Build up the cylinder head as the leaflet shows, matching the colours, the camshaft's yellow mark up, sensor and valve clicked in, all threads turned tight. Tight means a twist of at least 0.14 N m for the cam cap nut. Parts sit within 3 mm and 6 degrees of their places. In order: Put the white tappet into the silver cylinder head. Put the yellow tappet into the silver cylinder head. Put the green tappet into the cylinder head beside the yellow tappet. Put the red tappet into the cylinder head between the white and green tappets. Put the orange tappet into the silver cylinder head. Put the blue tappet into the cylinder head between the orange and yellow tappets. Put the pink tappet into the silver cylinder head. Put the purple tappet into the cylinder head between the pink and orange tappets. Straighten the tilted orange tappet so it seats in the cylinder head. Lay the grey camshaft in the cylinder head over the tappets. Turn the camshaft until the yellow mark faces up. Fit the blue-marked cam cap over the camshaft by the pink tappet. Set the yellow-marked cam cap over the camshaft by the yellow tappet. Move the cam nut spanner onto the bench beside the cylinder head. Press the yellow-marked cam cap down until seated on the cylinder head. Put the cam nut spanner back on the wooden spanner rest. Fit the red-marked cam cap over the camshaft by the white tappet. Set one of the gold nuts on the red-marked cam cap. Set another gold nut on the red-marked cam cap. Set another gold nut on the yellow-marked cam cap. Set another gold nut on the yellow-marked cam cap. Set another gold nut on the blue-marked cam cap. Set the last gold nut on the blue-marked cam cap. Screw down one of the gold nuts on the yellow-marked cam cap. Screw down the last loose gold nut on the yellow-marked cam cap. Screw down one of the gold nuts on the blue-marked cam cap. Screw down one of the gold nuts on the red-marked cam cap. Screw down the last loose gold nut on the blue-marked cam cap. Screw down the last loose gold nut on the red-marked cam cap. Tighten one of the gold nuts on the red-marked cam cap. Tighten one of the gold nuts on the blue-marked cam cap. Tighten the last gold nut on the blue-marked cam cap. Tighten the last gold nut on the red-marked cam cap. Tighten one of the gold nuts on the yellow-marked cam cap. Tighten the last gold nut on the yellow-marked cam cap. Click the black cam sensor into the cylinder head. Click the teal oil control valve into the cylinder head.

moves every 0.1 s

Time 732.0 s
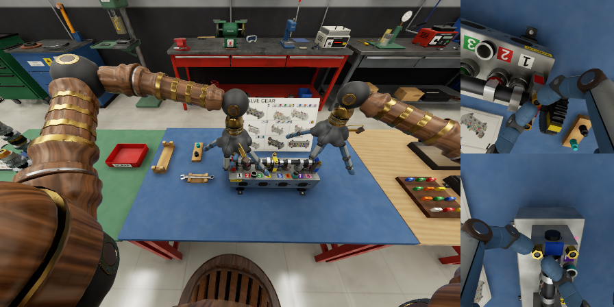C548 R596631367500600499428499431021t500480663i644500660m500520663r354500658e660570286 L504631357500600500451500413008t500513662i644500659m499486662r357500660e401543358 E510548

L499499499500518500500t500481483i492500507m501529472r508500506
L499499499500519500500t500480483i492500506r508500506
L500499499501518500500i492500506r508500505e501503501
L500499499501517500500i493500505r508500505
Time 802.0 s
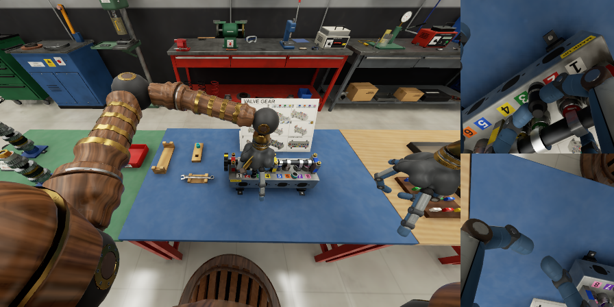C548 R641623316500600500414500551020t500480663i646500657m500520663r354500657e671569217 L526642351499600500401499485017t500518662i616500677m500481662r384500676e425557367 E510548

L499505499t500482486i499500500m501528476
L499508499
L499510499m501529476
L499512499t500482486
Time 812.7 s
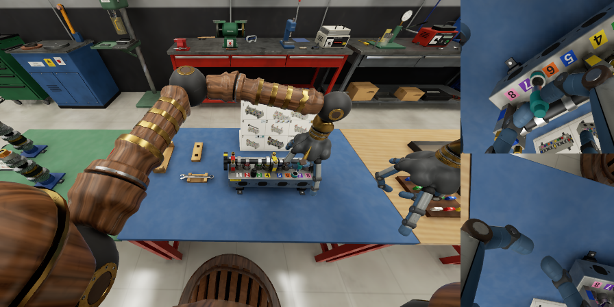C548 R640622316500600500414500551020t500480663i646500657m500520663r354500657e671568218 L572631349499600500401499485017t500519662i616500677m500482662r384500677e469552364 E510548

L498507499e502505500
L498502499
hold
hold
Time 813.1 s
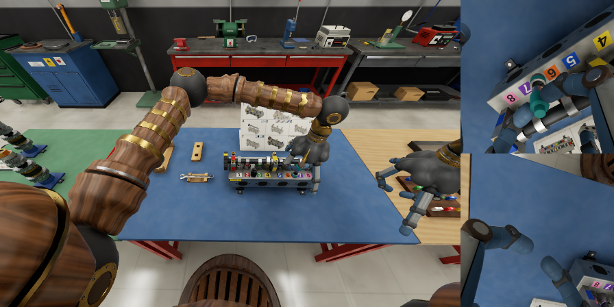C548 R640621316500600500414500551020t500480663i646500657m500520663r354500657e671568218 L572632349500600500401500485017t500519662i616500677m500482662r384500677e469552364 E510548

L500503500504500500500
L501507500507500500500e509495498
L500509499505500500500e510497498
L499509499
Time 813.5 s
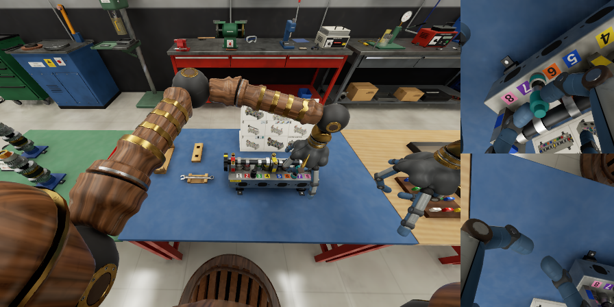C548 R640623316500600500414500551020t500480663i646500657m500520663r354500657e671569218 L573637350500600507401501485017t500519662i616500677m499482662r384500677e471553364 E510548

L498510499501500500500
L499508500
L500509500
L500509499
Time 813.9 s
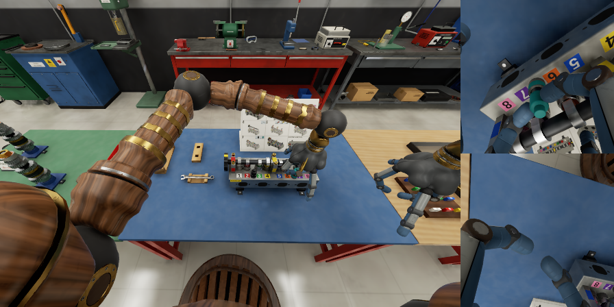C548 R640623316500600500414500551020t500480663i646500657m500520663r354500657e671569218 L573641350499600508401500485017t500519662i616500677m500482662r384500677e472555364 E510548

hold
L500503500
hold
hold
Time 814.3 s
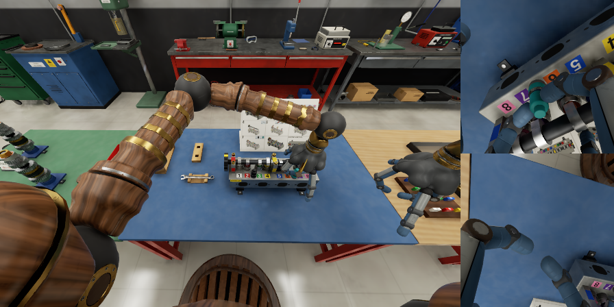C548 R640623316500600500414500551020t500480663i646500657m500520663r354500657e671569218 L573642350499600508401500485017t500519661i616500677m500482662r384500677e472555364 E510548

L500506500t500483487m500526479
L500509500t500482486m500527477
L500510500
L500510500
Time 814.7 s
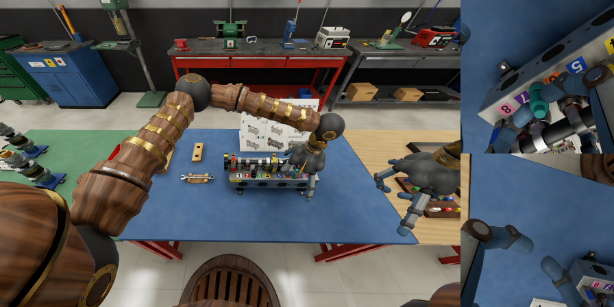C548 R641623316500600500414500551020t500480663i646500657m500520663r354500657e671569218 L573643350499600508401500485018t500519661i616500677m500482661r384500677e472556365 E510548

L500512500
L500514500
hold
hold
L499509500
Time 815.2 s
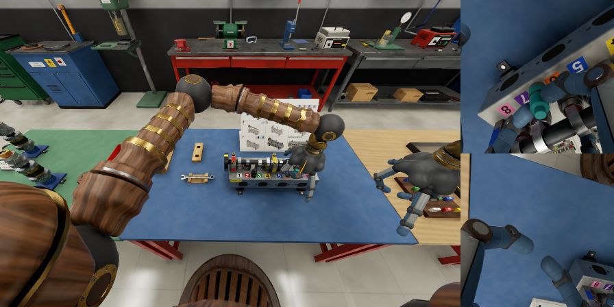C548 R641623316500600500414500551020t500480663i646500657m500520663r354500657e672569219 L573643351499600508401501485018t500520660i616500677m500482660r384500677e473557365 E510548

L499505500
L499502500e503498499
L499500500e503497499
L499500500e501502500
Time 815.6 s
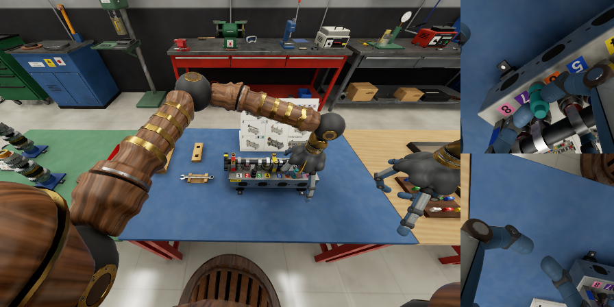C548 R640623316500600500414500551020t500480663i646500657m500520663r354500657e671569218 L573643350499600508401500485018t500520661i616500677m500482661r384500677e472555364 E510548

L499500500e501502500
hold
hold
L500500500t500484489i498500501m500523482r502500501
L500499500t500488492i496500502m500518487r503500501
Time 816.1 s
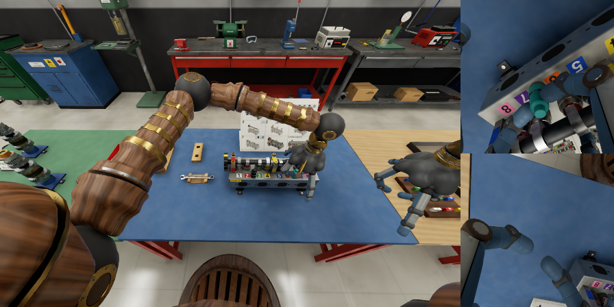C548 R640623316500600500414500551020t500480663i646500657m500520663r354500657e671569218 L573643350499600508401500485017t500519662i615500677m500482661r385500677e472555364 E510548

L500498500t500491495i496500502m500513492r504500502
L499497500t500494497m500508495r502500501
L499496500t500496498i501500500m500506497r500500499
L499496500t500497498i502500499m500504497r498500499
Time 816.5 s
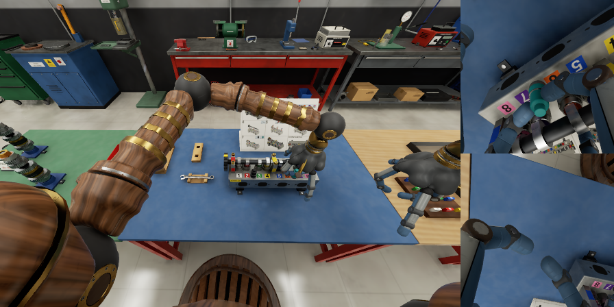C548 R640623316500600500414500551020t500480663i646500657m500520663r354500657e671569218 L572642350499600508401500485018t500520663i613500678m500482663r388500678e471555364 E510548

L499496500t500497498i506500497m500503497r494500497
Li509500496m500502498r490500496
Lt500498498i512500494r488500494
Lt500498499i512500493m499502499r488500494
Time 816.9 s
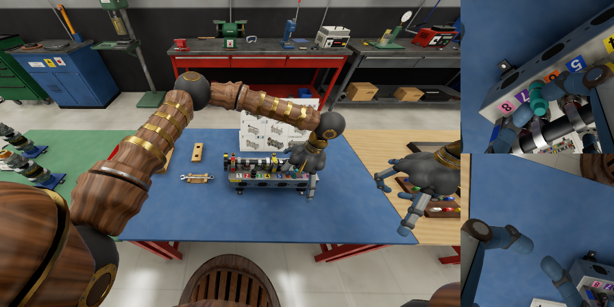C548 R640623316500600500414500551020t500480663i646500657m500520663r354500657e671569218 L572642350499600508401501485020t500521663i623500673m501481663r377500673e471555364 E510548

Lt500499499i507500496m499501499r493500496
Li498500501m500501500r502500501
L499497499t500500499i492500505m500499500r508500504
L499496499t500501500
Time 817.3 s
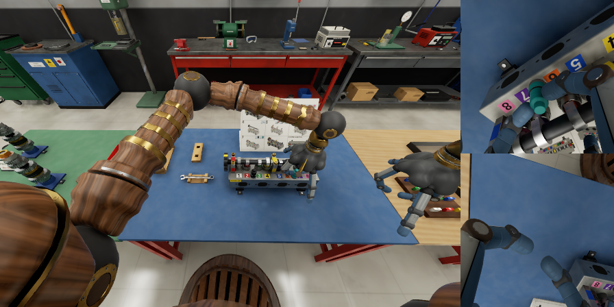C548 R640623316500600500414500551020t500480663i646500657m500520663r354500657e671569218 L573641350499600508401501485022t500522664i623500674m501480663r377500674e471555364 E510548

L499495499t500502499m500498499
L499490499t500502500m500497500
L498482499t500505500i504500497m500493500r496500498
L495472500t500507500i515500491m500491500r486500492
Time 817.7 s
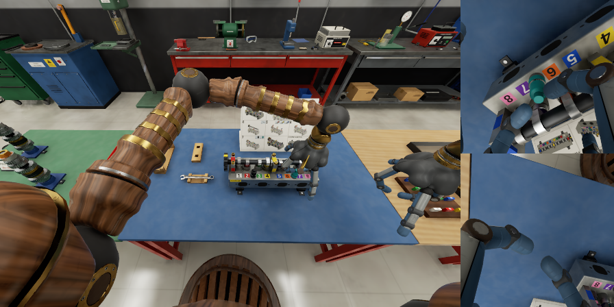C548 R640623316500600500414500551020t500480663i646500657m500520663r354500657e671569218 L572635350500600508401501485030t500526663i622500674m501476663r378500674e471553364 E510548

L488464501i517500490r483500490e490482500
L475458504499500500500i516500489r484500489e477475501
L462457507497500500500i512500491r488500491e463477503
L454458509496500500500i505500496r491500493e457482503
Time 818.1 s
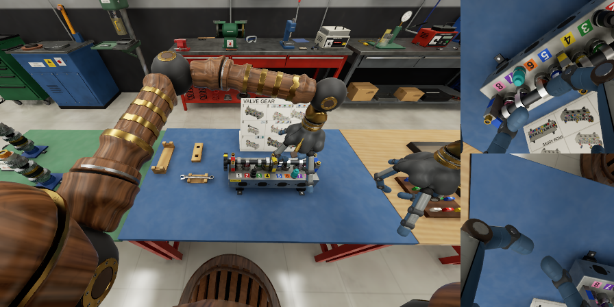C548 R640623316500600500414500551020t500480663i646500657m500520663r354500657e671569218 L560617353500600506401501485040t500530663i639500663m501470663r358500661e459543365 E510548

L453461510495500500500i503500497e455487502
L458469508495500500500i505500496e462490500
L465477505i504500496r499500499
L474486502498500501500i504500496
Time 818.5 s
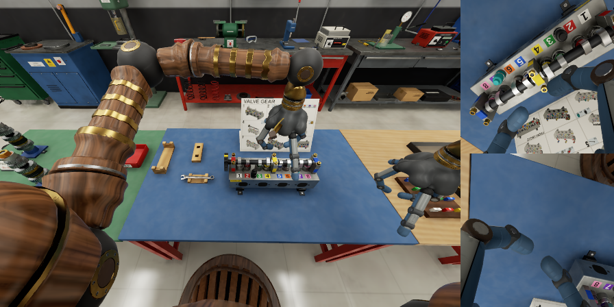C548 R641623316500600500414500551020t500480663i646500657m500520663r354500657e671569217 L544605356501600501401501485040t500530663i644500659m501470663r355500658e441537365 E510548

L482493500
L490497500
hold
hold
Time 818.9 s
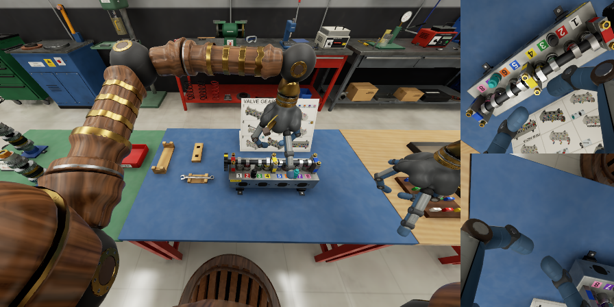C548 R641623316500600500414500551020t500480663i646500657m500520663r354500657e671569217 L541604356500600500401500485040t500530663i646500657m501470663r354500658e436537365 E510548

hold
hold
hold
hold
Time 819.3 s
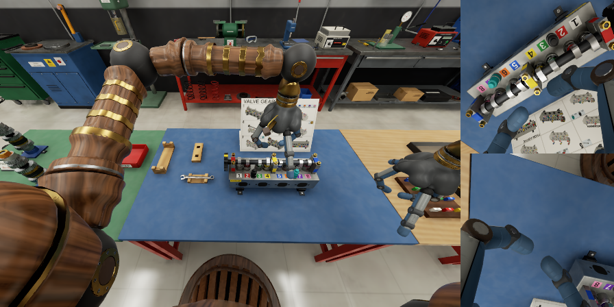C548 R640623316500600500414500551020t500480663i646500657m500520663r354500657e671569217 L541604356500600500401500485040t500530663i646500657m501470663r354500658e437537365 E510548

L499499499
hold
hold
hold
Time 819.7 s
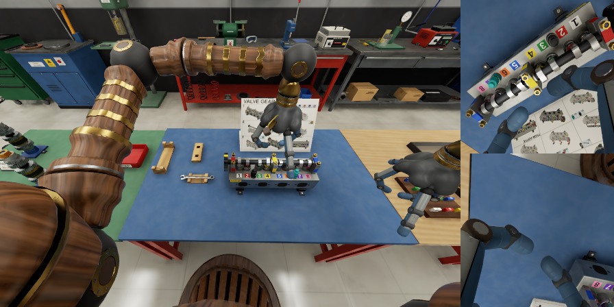C548 R640623316500600500414500551020t500480663i646500657m500520663r354500657e671569217 L541604356500600500401500485040t500530663i646500657m501470663r354500658e437537365 E510548

done
